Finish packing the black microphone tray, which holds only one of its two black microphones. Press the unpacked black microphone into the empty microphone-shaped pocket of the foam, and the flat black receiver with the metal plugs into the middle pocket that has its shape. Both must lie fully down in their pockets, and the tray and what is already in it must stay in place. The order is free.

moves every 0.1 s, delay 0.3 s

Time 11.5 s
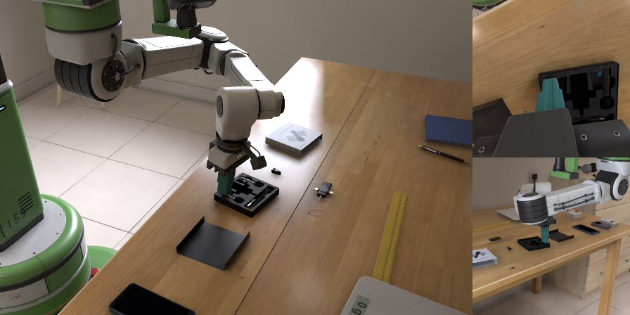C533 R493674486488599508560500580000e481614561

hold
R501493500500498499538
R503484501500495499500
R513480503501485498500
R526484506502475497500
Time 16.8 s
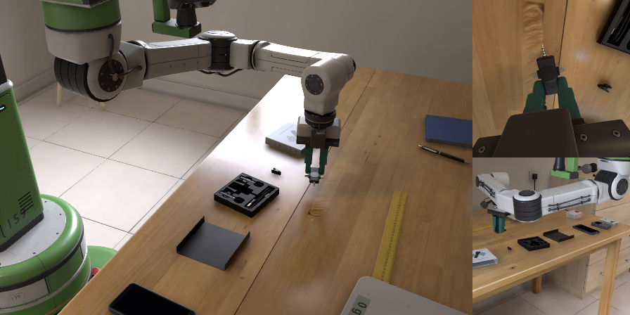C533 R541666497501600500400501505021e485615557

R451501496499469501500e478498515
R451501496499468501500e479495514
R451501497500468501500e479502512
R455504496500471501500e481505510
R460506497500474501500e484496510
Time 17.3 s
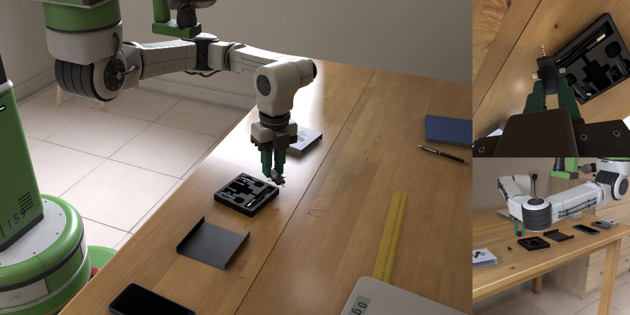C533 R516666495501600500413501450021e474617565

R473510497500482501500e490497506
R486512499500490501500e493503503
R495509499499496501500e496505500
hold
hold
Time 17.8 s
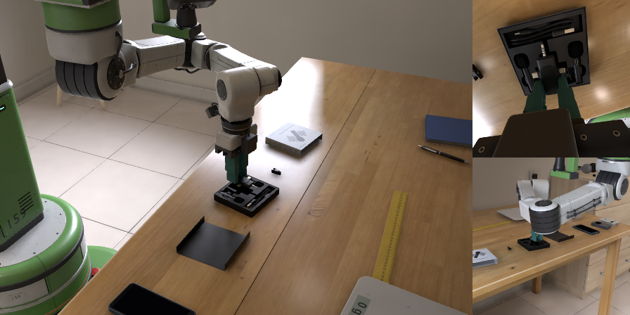C533 R499670493500600500439500421021e466618569

hold
R500501500
R500503500
R499504500
R499504500
R500503500
R501503500
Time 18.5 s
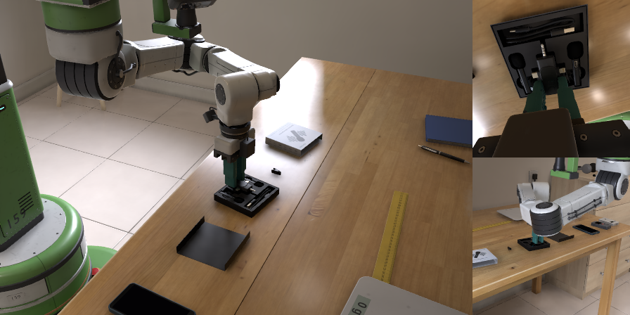C533 R499672493500600500440499420021e466619569

R500502500
hold
R500500500
hold
hold
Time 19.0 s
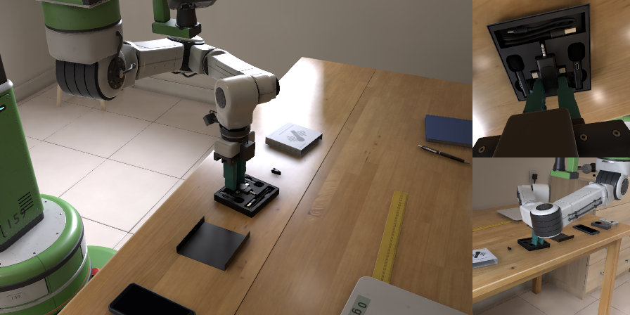C533 R499674493500600500440499420021e465620569

R499500500500499500510
R499500500500499500505
hold
hold
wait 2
R501499499
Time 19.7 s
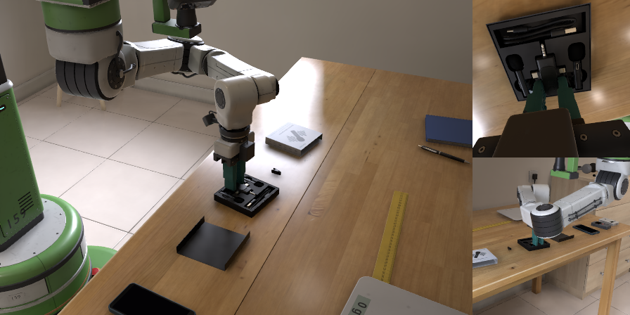C533 R499674493500600499440499420022e465620569

R502497498
R504496497501500500474
R506497496
R508499494
R508500494
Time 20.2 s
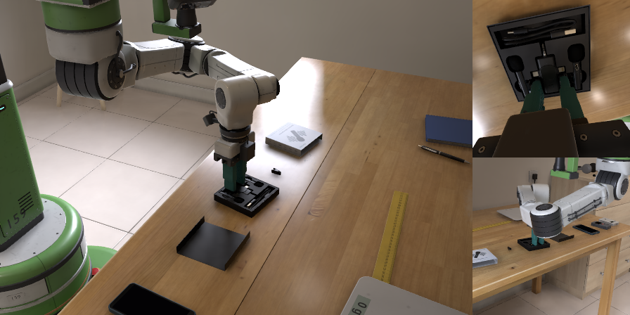C533 R499673493500600500440499420022e467619568

R507501495
R504503496
R502504498
R501504500
R500503500
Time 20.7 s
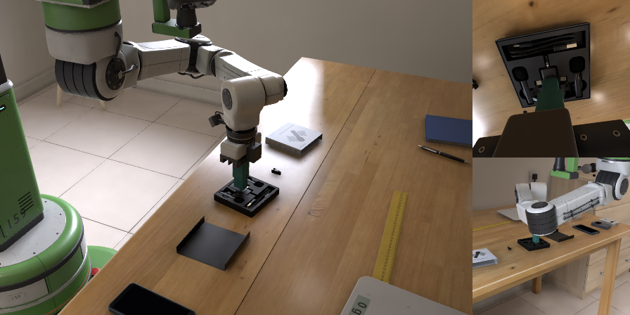C533 R503673490500600500440500420000e471620566

hold
hold
R500494500500500500540
R500485500500500500540
R499474500500500500540
R500468500500500500540
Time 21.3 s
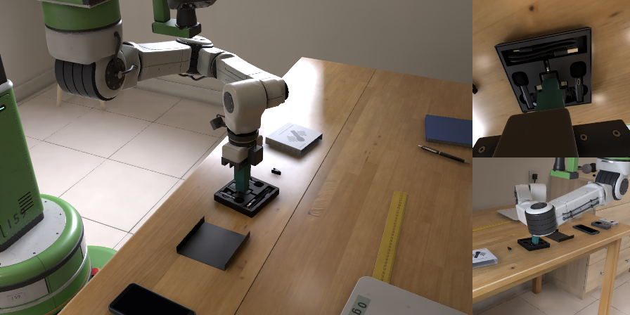C533 R503674490500600500440500420000e471620566

R500466500500500500540e506478502
R500465500500500500540e506472502
R499465500500500500540e505478501
R500467500500500500540e505491499
R500475500500500500540e505502497
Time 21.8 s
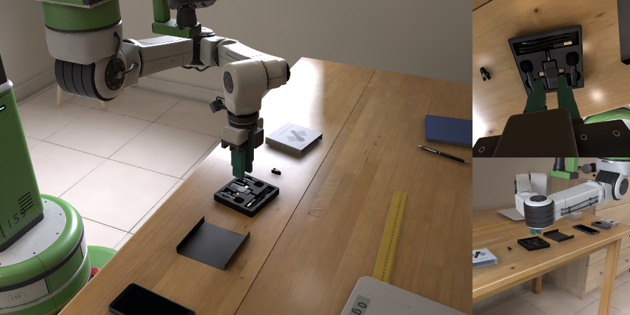C533 R503660490500600500440500420029e474610566

R500483500500500500540e505504496
R500492500500500500533e503503497
R500497500
hold
hold
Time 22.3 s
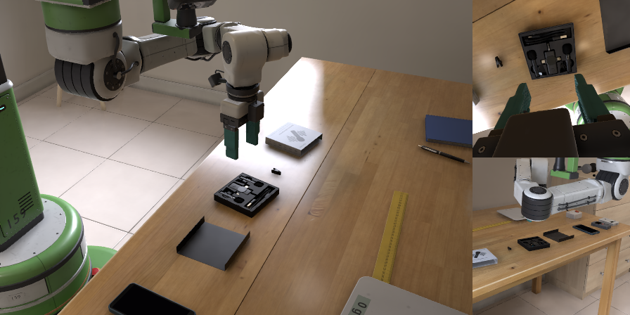C533 R503646490500600500440500420074e476608565

hold
hold
hold
hold
hold
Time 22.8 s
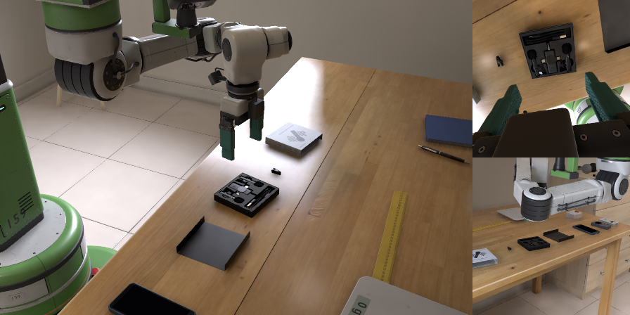C533 R503646490500600500440500420094e476608565

hold
hold
hold
hold
hold
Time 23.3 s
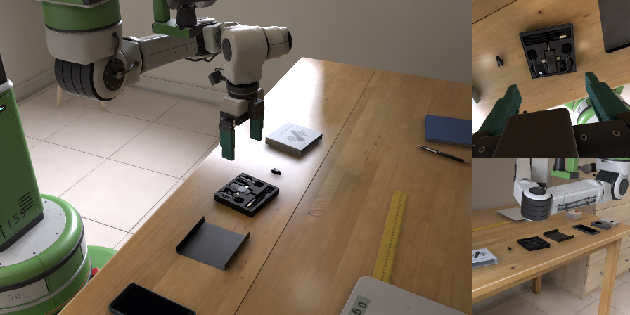C533 R503646490500600500440500420094e476608565

done
